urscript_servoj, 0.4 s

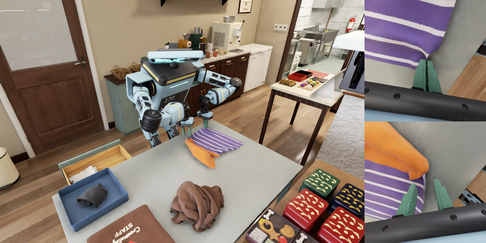R joints 107 30 -104 137 63 -80 169, 316 -75 859, 14 10 -99, -84 -52 -17, 33. L joints 100 38 -106 140 54 -86 19, 308 138 824, 16 1 -99, -98 -6 -16, 2. Torso joints 425. Base. Camera 1114 -904 1649, -61 60 -51, 70 72 0
servoj([1.8754, 0.5194, -1.8195, 2.3852, 1.1040, -1.3939, 2.9414]) # right
rq_move(180) # right
servoj([1.7494, 0.6675, -1.8577, 2.4415, 0.9449, -1.5019, 0.3369]) # left
rq_move(251) # left
set_torso([0.425])
set_base([0.000, 0.000, 0.0000])

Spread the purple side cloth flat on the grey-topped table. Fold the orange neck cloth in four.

servoj([1.9716, 0.5476, -1.7420, 2.4356, 1.2565, -1.4219, 2.9029]) # right
rq_move(159) # right
servoj([1.7499, 0.6671, -1.8572, 2.4424, 0.9448, -1.5028, 0.3375]) # left
